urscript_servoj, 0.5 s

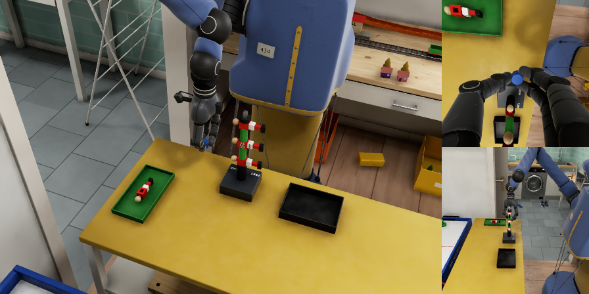R joints 138 25 -123 118 -63 34 -2, 640 -87 134, -2 -2 -100, -100 1 2, 9, tips 0 -17 176, 15 15 178, -15 14 178. Torso joints 504. Camera 1595 313 1042, -70 -26 -67, -36 93 2
servoj([2.4025, 0.4366, -2.1461, 2.0568, -1.0951, 0.5855, -0.0275])
rq_move(241)
set_thumb([0.000, -0.017, 0.176])
set_index([0.015, 0.015, 0.178])
set_middle([-0.015, 0.014, 0.178])
set_torso([0.504])

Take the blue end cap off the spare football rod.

servoj([2.2863, 0.4390, -2.1856, 2.1032, -1.0410, 0.4278, 0.0097])
rq_move(255)
set_thumb([0.000, 0.008, 0.164])
set_index([0.015, -0.004, 0.169])
set_middle([-0.015, -0.005, 0.170])
